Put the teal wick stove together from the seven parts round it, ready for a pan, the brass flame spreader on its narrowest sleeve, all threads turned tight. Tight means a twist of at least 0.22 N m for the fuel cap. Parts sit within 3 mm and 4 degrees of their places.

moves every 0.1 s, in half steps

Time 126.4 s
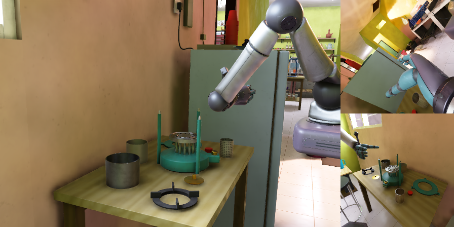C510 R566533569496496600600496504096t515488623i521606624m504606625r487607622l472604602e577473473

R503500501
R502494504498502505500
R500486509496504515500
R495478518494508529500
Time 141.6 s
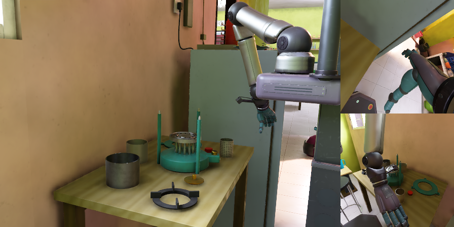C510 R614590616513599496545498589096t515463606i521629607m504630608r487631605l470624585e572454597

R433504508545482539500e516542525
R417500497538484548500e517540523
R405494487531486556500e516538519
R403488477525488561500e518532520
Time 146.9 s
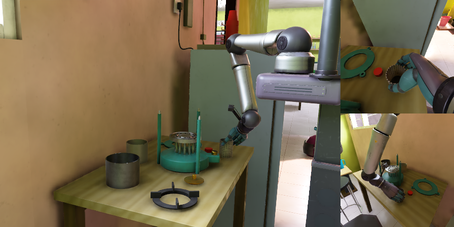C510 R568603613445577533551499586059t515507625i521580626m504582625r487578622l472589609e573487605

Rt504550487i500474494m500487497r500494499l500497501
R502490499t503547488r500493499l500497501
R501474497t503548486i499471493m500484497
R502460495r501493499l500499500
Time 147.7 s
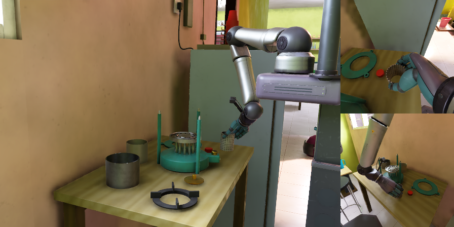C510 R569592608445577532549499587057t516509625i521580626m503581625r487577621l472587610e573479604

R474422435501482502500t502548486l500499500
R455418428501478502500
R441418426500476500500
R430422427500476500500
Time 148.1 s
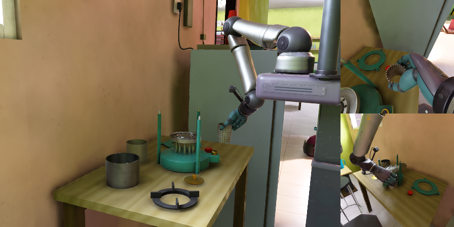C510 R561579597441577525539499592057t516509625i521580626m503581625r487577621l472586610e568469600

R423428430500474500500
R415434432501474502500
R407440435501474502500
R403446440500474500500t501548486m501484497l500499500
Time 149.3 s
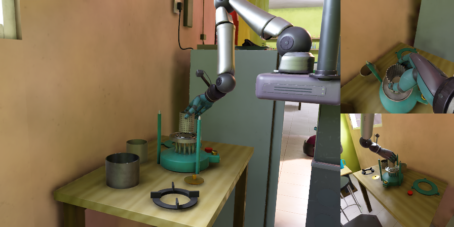C510 R516564577436577502502500600057t516509625i521580626m504582625r487577621l472585610e554445579

R492512511
hold
Rt500548485m501484496l500499500
hold
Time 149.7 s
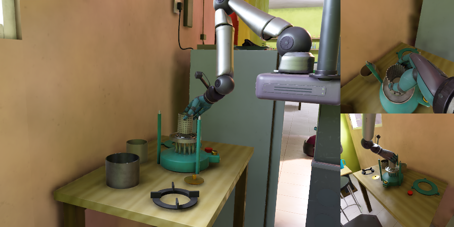C510 R515565578436576501502499600057t515509625i521580626m504582625r487577622l472584610e553447580

hold
R503510501500500496500
R503520501501500493500
R503528501
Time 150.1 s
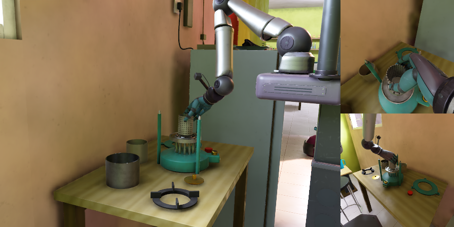C510 R515567578437578502501499600057t514509624i522579626m504582625r487577622l472583610e553447580

R503526501
R503522501t504548486l500499500
R503518501
R502512499
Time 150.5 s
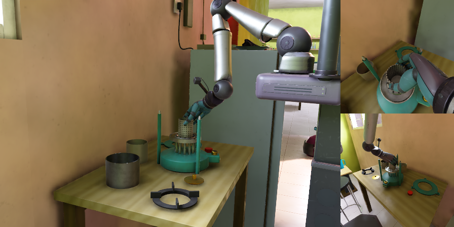C510 R515571578438578502501499600057t514509624i522579626m504582625r487577622l472583610e550452581

R502506499
R502502499
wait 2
R502500499t501526497i499485498m500492499r500496500
R502498499t499500500i500499500m500499500r500500501
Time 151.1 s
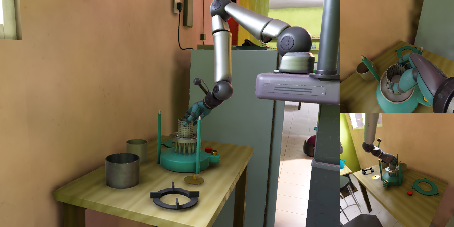C510 R515572579438578502502499600058t515508625i521580626m504582626r487577622l472582610e550452581

Rt500498500i500502500m500502500r500502500l500502500
R502498499t500497500i500504500m500504500r500505500l500504500
R502498499t500491499i500510500m500511500r500512499l500509498
Rt500489499i500516499m500515500r500516500l500511497
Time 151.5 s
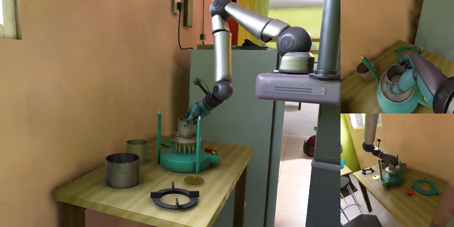C510 R515572578438578502501499600073t515501624i522588626m504590626r487586622l472589609e550452581

Rt500494500i500510500m500508500r500512500l500507498
Rt500499500i499503499r500505500l500504499
Rt500503501m500498500
R503496501t500495500i500506500m500506500r500508500l500506497
R509482500t500485497i500519495m500519496r500519496l500517490
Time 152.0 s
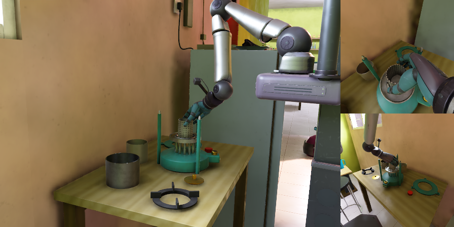C510 R515572578438578502501499600084t515497624i521596625m504596626r487596622l472595607e550452581

R515466499t500482494i500518494m500519495r500518495
R523446498r500512495
R530430499l500504497
R532414502499498503500
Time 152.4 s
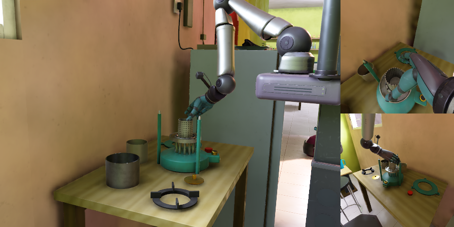C510 R518564578438578502502499600096t515480619i521613619m504615621r487614617l472611597e554444579

R531406510499496507500
R517414521499490512500
R499430536498484519500
R475454550497478526500
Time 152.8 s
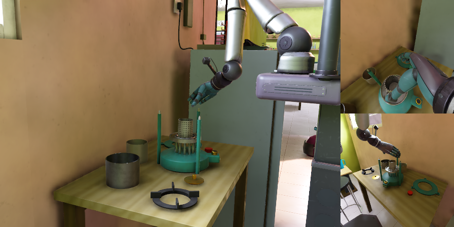C510 R521550581434575498497499600096t515479619i521614619m504615621r487615616l472612597e568429576

R459476559496474533500
R448496562495472536500
R440510564493470537500
R432522563492466535500
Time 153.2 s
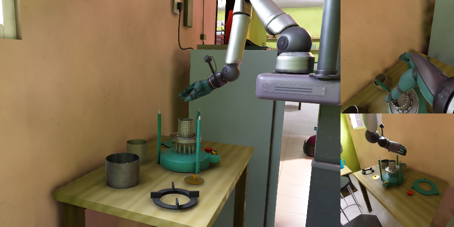C510 R512547591422561485481500598096t515479619i521614619m504615621r487615616l472612597e577434586

R425532562490464531500
R417542559490460527500
R409552556492458521500
R402564551495456513500
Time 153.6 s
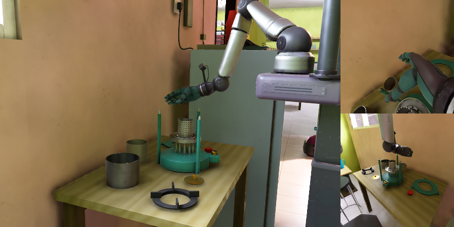C510 R498553600419546464459501591096t515479619i521614619m504615621r487615616l472612597e583450598

R397572544498456505500
R399578530504456494500
R404580517509458487500
R411578500516460482500
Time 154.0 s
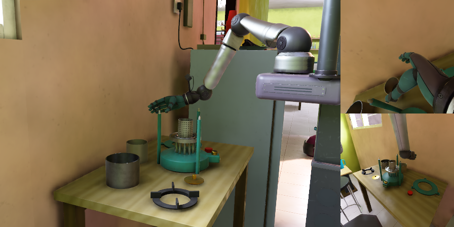C510 R481565606431547444437501578096t515479619i521614619m504615621r487615616l472612597e576466603

R420574489521462479500
R432570477525464479500
R440568467527468478500
R450562460526472481500
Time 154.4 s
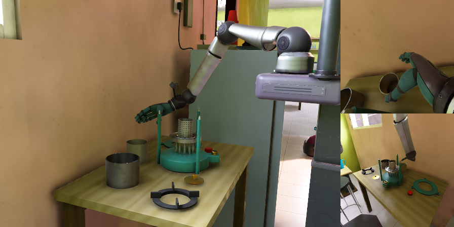C510 R470578603451562438422500562096t515479619i521614619m504615621r487615616l472612597e560475597

R460556457524476484500
R471544463519482489500
R483532468512488492500
R491518480507494497500
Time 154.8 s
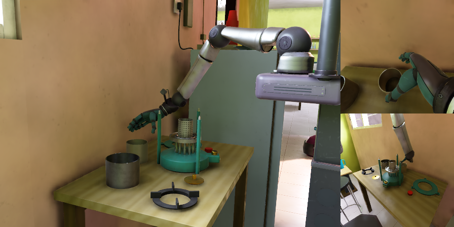C510 R464587597464572441415500552096t515479619i521614619m504615621r487615616l472612597e551479592

R497508488
R499502494
R501500497502500499500
hold
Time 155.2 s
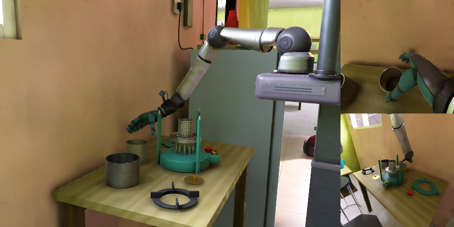C510 R463589595465573442414500551096t515479619i521614619m504615621r487615616l472612597e550480591

R502498499
hold
hold
R499512494
R497526488
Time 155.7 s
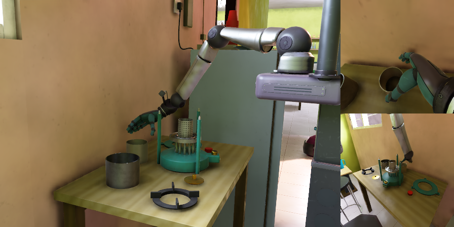C510 R463589595465574442414500551096t515479619i521614619m504615621r487615616l472612597e550480591

R493544481
R491550480
R491550480
R492540484
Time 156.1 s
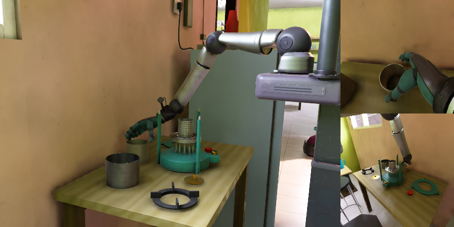C510 R462597592465573442414500551096t515479619i521614619m504615621r487615616l472612597e548487590

R494530487
R498522490
R499512494
R500506496
